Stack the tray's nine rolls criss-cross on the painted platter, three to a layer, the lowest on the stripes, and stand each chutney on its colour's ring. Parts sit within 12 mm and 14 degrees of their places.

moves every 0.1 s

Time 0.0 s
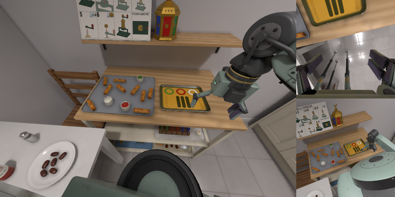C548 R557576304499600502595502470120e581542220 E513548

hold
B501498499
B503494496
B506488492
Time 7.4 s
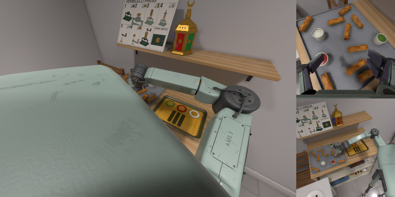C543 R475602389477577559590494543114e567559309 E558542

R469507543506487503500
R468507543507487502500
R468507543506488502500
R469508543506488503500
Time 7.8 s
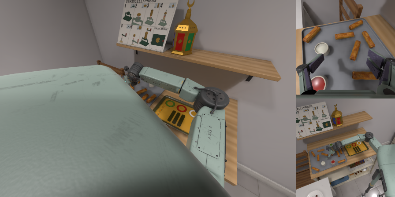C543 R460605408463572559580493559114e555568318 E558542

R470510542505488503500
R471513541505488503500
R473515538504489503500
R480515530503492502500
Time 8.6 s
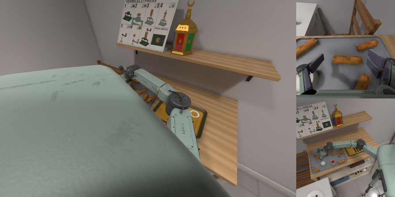C543 R442614430446565553565492576114e531581327 E558542

hold
hold
hold
R501506505
R502511509
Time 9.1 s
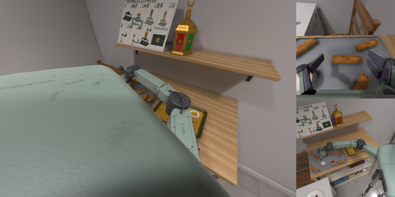C542 R443615431446565554565491576114e531582327 E558542

R500515507
R500514504500500499481
R500510501
R500505500
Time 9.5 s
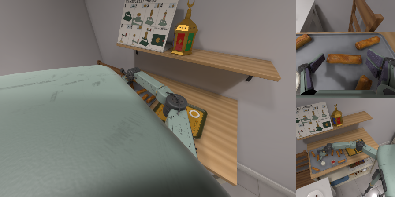C543 R443621433447566553565491576108e529584328 E558542

R500503500
hold
R500501500500500500494
hold
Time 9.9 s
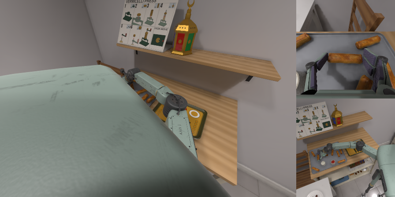C542 R443621433447566553565491576095e529585328 E558542

hold
hold
R499501500500500500496
hold
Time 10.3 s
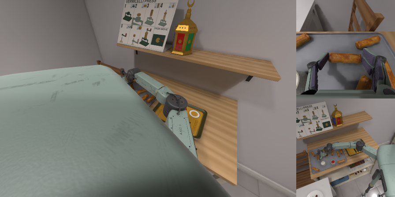C542 R443621433447566554565491576091e529585328 E558542

hold
hold
R500501500500500500495
hold
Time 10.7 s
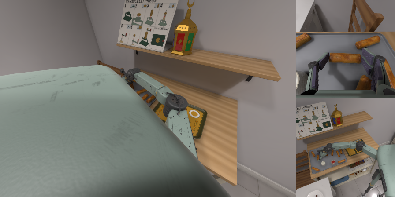C542 R443621433447565554565491576089e529585328 E558542

hold
hold
R499501500499500500495
hold
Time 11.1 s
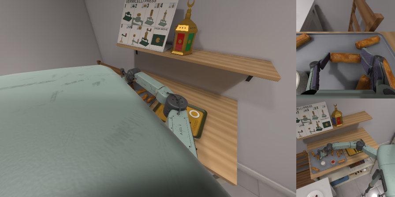C542 R443621433447566554565491576086e529584328 E558542

hold
hold
hold
R500493500
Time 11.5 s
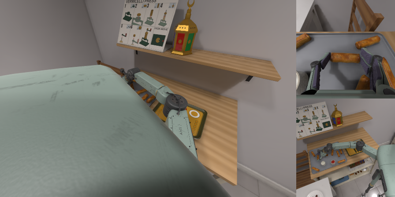C542 R443621433447566554565491576083e529584328 E558542

R501483499
R509471491
R519466482
R531476473500499500500
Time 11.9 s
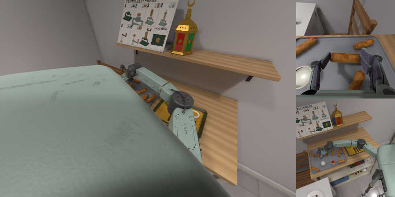C543 R447610429447566554565491576083e536579326 E558542

R537490466500498500500
R541498463500498501500
R541500462
R540501462499498500500
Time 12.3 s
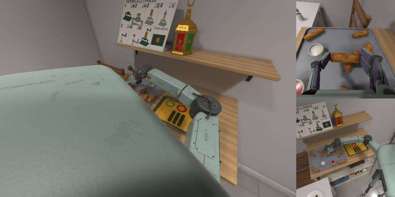C543 R463607414446565553564491577083e559578317 E558542

R540501462
R540501462499498500500
R540501463499497500500
R540502463
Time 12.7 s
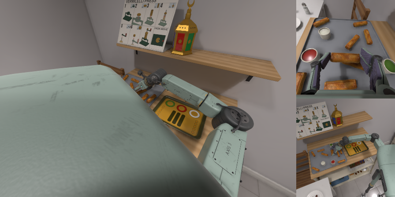C543 R481608397444565551562491578083e578580302 E558542

R540501463500498500500
R541501462
R541501462499498500500
R540501462
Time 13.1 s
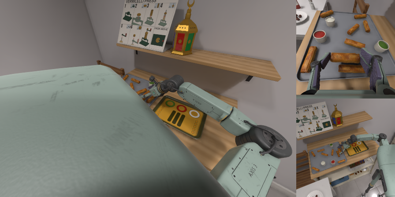C543 R498608381443565551560491579083e592583283 E558542

R540501462499498500500
R541501462
R540501463499498500500
R540501462499498501500
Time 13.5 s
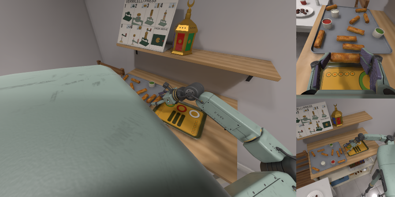C543 R516608364442565549559491581083e601588261 E558542

R540501462500498501500
R540504463500498500500e503520450
R537508465499498500500
R526513475499498500500
